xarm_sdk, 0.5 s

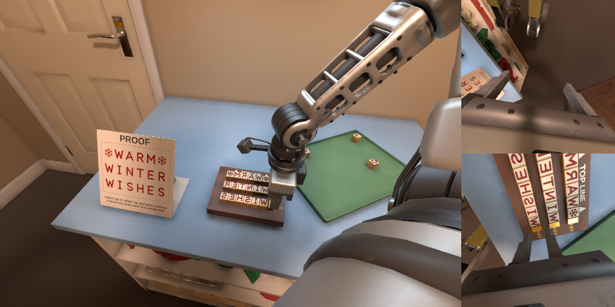R 269 -308 64, 0 0 -100, 65 -76 1, 28. L 283 189 277, 0 0 -100, 0 100 0, 110. Base. Head -37 43. Camera 106 -50 475, 58 -44 -68, -61 -79 0
right.set_servo_cartesian([268.7, -308.5, 63.9, 179.7, 0.1, 40.6])
right.set_gripper_position(216)
left.set_servo_cartesian([283.3, 189.3, 277.0, -179.9, -0.1, 180.0])
left.set_gripper_position(850)
base.move(0.0, 0.0, 0.0)
head.move(-37.4, 43.0)

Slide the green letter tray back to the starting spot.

right.set_servo_cartesian([235.4, -362.1, 70.3, 179.8, -0.1, 7.1])
left.set_servo_cartesian([283.3, 189.2, 277.0, -179.9, -0.1, 180.0])
